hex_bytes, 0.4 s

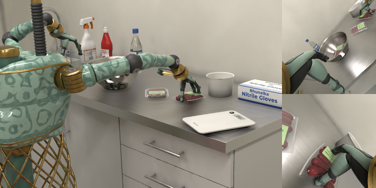R 182 577 1928, 5 100 -2, 73 -2 68, 79, tips 13 -7 104, 17 84 105, 4 86 105. L -331 403 2083, 3 100 2, -75 3 -66, 81, tips 13 10 103, 18 -89 104, 3 -89 105. Camera 588, -1 28 96, 100 4 0

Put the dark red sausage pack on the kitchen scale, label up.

7F17F774A8057FF82B28B8017DC7F87FC81F8028008008008097FD7FF800800800000800800800800800800800800800
